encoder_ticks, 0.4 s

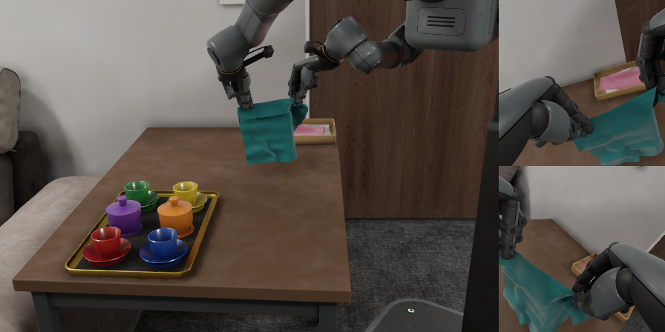R joints 38 7 -81 107 -8 -114 122, 403 124 197, 23 17 -96, 85 -52 11, 0, tips 18 41 123, 24 55 123, 6 48 125, -14 43 56. L joints 42 93 -66 123 111 -22 -17, 482 232 197, -9 -27 -96, -75 65 -12, 0, tips 12 -50 122, 23 -46 123, 6 -64 122, -14 -43 56. Torso joints 734. Base. Camera -338 1290 584, 57 -73 -38, -80 -60 -4
2481,2123,1122,3261,1959,753,3436,0,18,41,123,24,55,123,6,48,125,-14,43,56,2531,3108,1295,3445,3306,1792,1859,0,12,-50,122,23,-46,123,6,-64,122,-14,-43,56,734,0,0,2048

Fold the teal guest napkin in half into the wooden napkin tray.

2310,2071,1157,3232,1749,741,3363,0,20,64,113,24,48,120,6,36,118,-13,42,56,2519,3043,1330,3404,3391,1719,1708,0,20,-70,113,23,-36,119,6,-63,121,-13,-42,57,735,0,0,2048
